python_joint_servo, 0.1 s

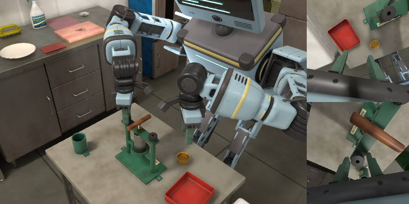R joints 143 16 -111 81 -65 82 105, 555 -74 195, 0 -1 -100, 72 69 -1, 40. L joints 130 36 -83 99 -79 102 -153, 501 164 234, 0 0 -100, -62 -78 0, 47. Torso joints 381. Base. Camera 1035 571 857, -55 -58 -60, -73 69 0
right.servo_j([2.498, 0.284, -1.932, 1.410, -1.130, 1.428, 1.828])
right.gripper.move(0.040)
left.servo_j([2.271, 0.626, -1.441, 1.735, -1.370, 1.788, -2.671])
left.gripper.move(0.047)
torso.move(0.381)
base.move(0.000, 0.000, 0.000)

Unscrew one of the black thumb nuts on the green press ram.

right.servo_j([2.531, 0.270, -1.984, 1.409, -1.087, 1.397, 2.301])
